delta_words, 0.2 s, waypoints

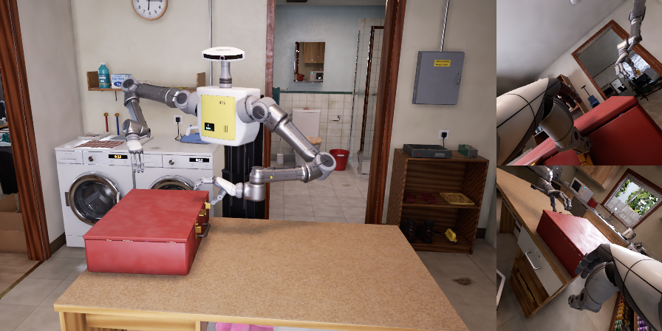R -537 541 1879, 5 99 -13, 36 -14 -92, 44, tips 14 21 134, 25 81 135, 6 81 135, -11 82 132. L -187 571 1587, -82 58 4, 58 82 -2, 74, tips 11 -6 133, 25 -97 135, 6 -97 135, -12 -97 132. Base. Camera 729, 0 27 96, 100 -1 0

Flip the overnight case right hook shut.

R right 0 tipaway 0 open 1t500500500i500500500r500500500 L near 2 tipaway 0 open 1t500501501i500500500m500500500r500500500 B500500500
